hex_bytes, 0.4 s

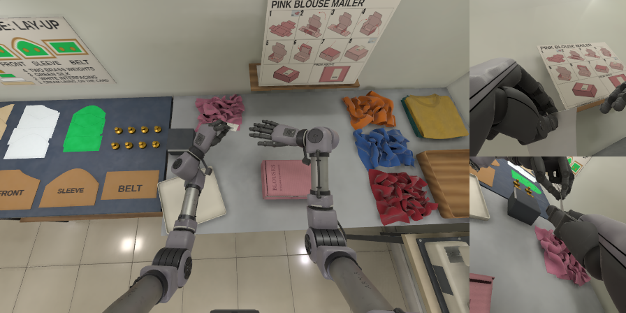R 149 712 329, -26 96 13, -87 -29 39, 29, tips 56 104 74, 30 143 97, 5 153 102, -20 145 98, -44 122 85. L -32 651 369, 66 45 60, -12 85 -51, 0, tips 15 -43 123, 21 -53 124, 5 -52 124, -12 -43 55, -28 -40 51. Base. Head 0 69. Camera 1654, 0 93 36, 100 0 0

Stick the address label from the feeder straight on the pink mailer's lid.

800800800800800800B2B8008008008008008008008008008008008008008008008037FA807800800800FFF7F28728408007C48248007C4822800800800800800800800800800800800
